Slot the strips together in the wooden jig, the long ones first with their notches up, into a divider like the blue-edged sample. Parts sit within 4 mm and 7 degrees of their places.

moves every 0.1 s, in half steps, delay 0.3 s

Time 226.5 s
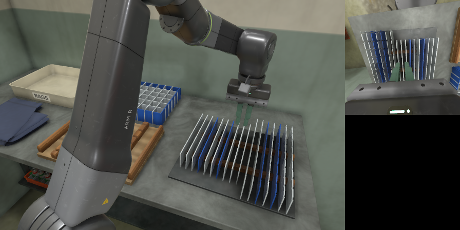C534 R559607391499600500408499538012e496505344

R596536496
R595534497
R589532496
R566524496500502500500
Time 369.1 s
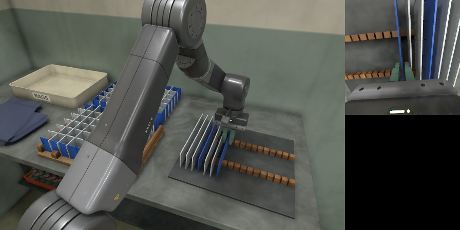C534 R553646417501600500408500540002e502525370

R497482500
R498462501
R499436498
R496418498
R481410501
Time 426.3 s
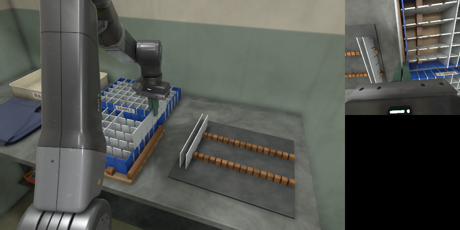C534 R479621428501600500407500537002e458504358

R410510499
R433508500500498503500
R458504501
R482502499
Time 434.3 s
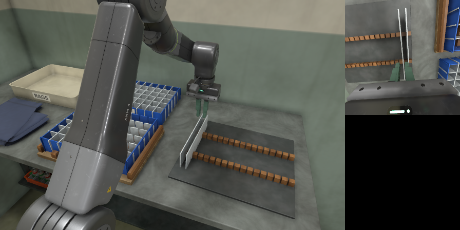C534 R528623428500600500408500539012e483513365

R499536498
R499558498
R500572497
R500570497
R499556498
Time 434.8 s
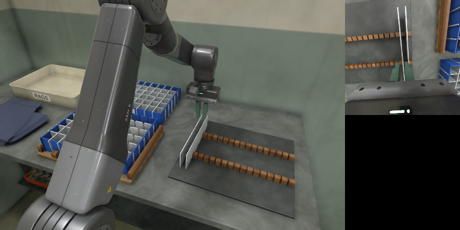C534 R528629428500600500408500539012e485516368

R499540498
R499530498
R499516498
hold
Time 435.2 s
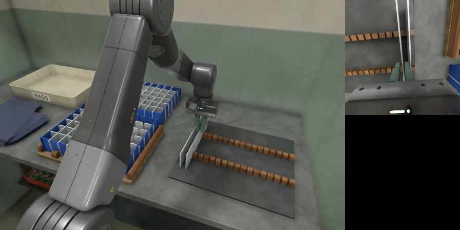C534 R528643428500600500408500539012e487522374

hold
R499498498500500500488
hold
hold
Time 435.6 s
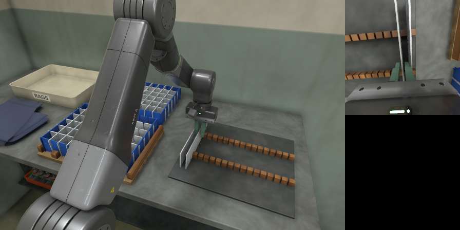C534 R528646428500600500408500539012e488523375

hold
hold
hold
hold
hold
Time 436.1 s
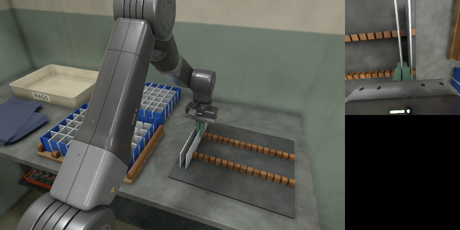C534 R528646428500600500408500539002e488523375

R499484498
R499466498
R499444498
R498426497
R493414498
R480416497
R449440498
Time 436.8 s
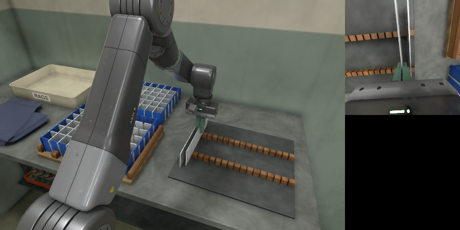C534 R528637428500600500408500539002e485517370

R418466496
R404486494500498500500
R401496494
R399498495501498502500
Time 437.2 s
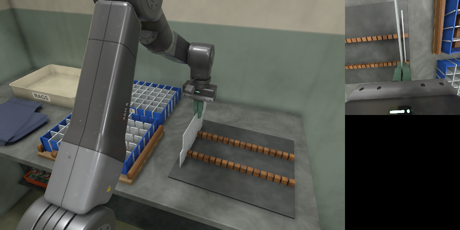C534 R520622428500600500408500539002e478510363

R399498495501496502500
R401500494
R401500494498498501500
R399502495498498501500
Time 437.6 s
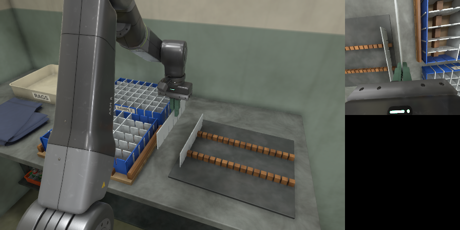C534 R498621427500600501407500538002e467505359

R401504494500498500500
R405508493501498502500
R412508495501498502500
R435508496
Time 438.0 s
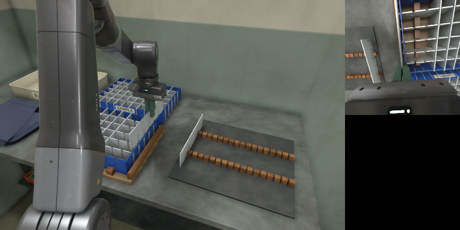C534 R476622426500600500407500536002e457503357

R459506495
R482502496
hold
R502498499
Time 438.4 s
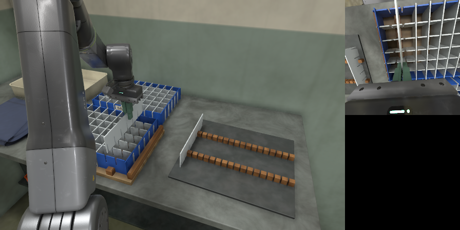C534 R459624425500600500406500535002e450503356

hold
hold
hold
hold
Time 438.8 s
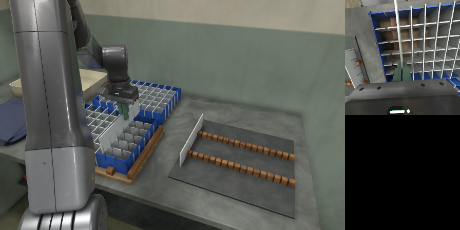C534 R457624425500600500406500535002e450503356

R503498498
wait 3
R500508497502498499500
R500520497
R500532497
R500538497
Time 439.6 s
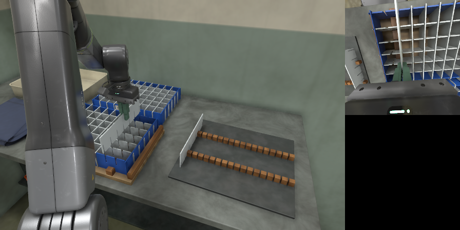C534 R458624425500600500406500535002e450504357

R500536497
R500530497
R500518497
hold
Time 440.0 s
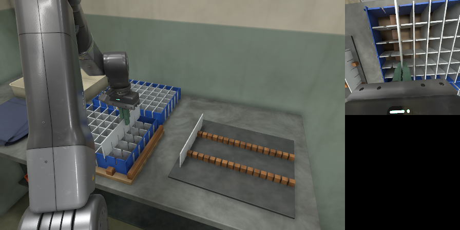C534 R458631425500600501406500534002e449507361

hold
hold
R502506499503500500500
R502512499504500499500
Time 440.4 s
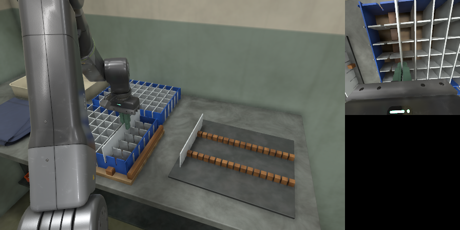C534 R458635425500600501406500535002e449507363

R500516497
R500520497
R502522499
R500526497
R502526499
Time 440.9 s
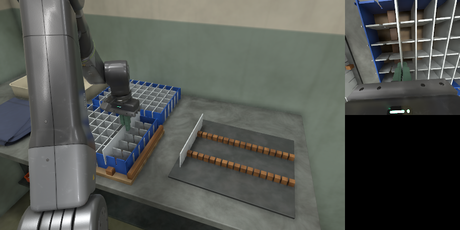C534 R458637425501600503406500535002e449509364

R502524499498500501500
R500520497
R500516497
hold
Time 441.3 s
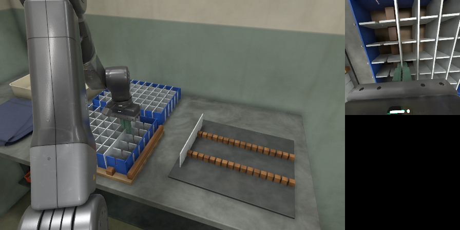C534 R458643426500600502406500535002e448511368

hold
R500500500500500500500
hold
hold
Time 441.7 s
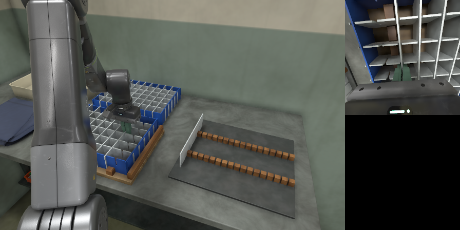C534 R458644425500600502406499534002e448512369

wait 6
R500498497500500500510
hold
hold
hold
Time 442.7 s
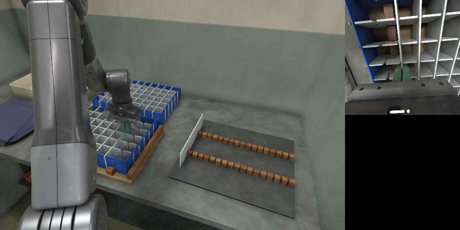C534 R458644426500600502406500534002e448512369

R502494499
R500486497
R502464496
R505434496498500501500
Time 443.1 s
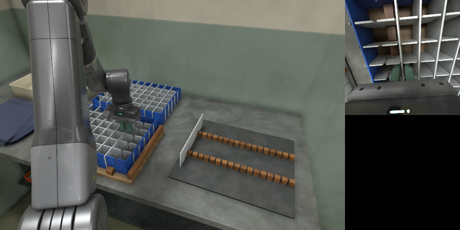C534 R458644426501600502406500534012e448512368

R519418499
R543420501500502500500
R567442503
R585470504499502498500
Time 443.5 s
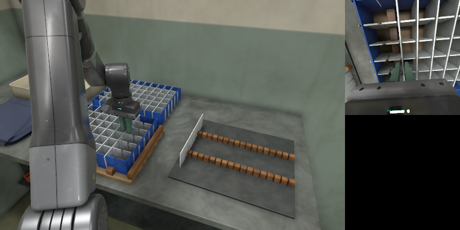C534 R458634426500600502406499534012e450506361

R596490506497504500500
R599496506
R601498505500502500500
R600500503
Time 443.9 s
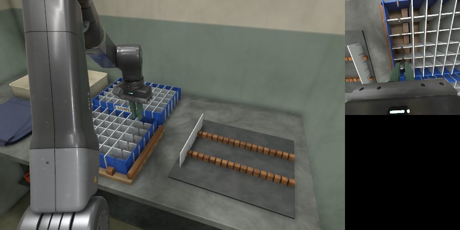C534 R474623427500600501407500536012e458504358

R598500505500502500500
R598498505
R598500505499502498500
R594500505
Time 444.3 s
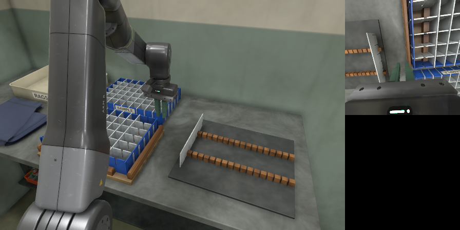C534 R496623428500600501407499538012e469507361

R575500504502502499500
R551498502502502499500
R527498500
R510498500
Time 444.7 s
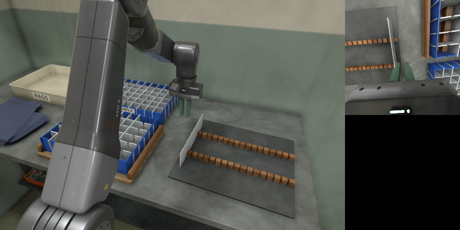C534 R517623430500600500408500539012e479511365

hold
hold
hold
hold
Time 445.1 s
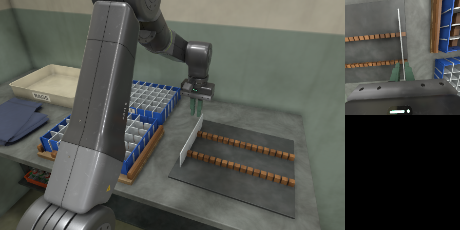C534 R523623430500600501408500539012e481512365

hold
R497500500
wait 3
R499514498
R499534498
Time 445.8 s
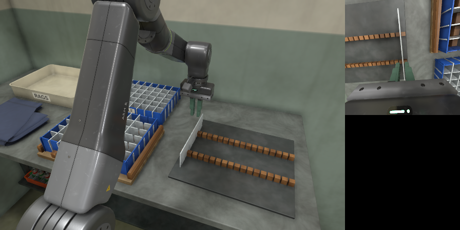C534 R523624430500600501408500539012e481512366

R499558498
R500572497498500501500
R500568497
R499554498
R499538498
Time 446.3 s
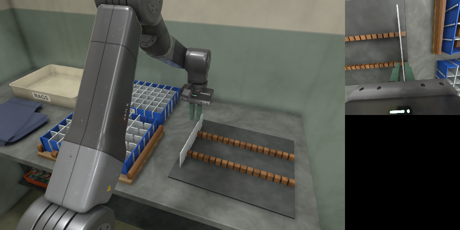C534 R523633430500600500408500539012e483517371

R499530498
R500516497
hold
R499498498
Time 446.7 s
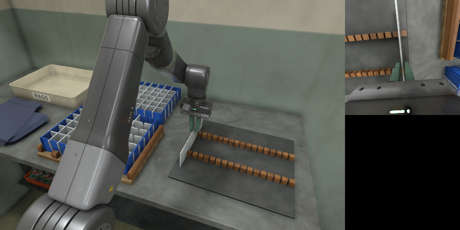C534 R523645430500600500408500539012e485522375

R499498498500500500488
hold
hold
hold
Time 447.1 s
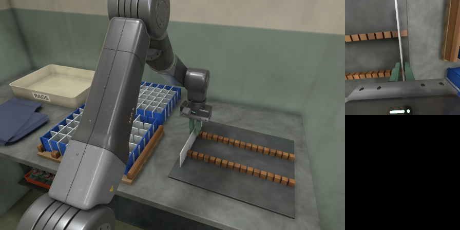C534 R523646430500600500408500539012e485522376

hold
hold
R499482498
R499462498
R499434498
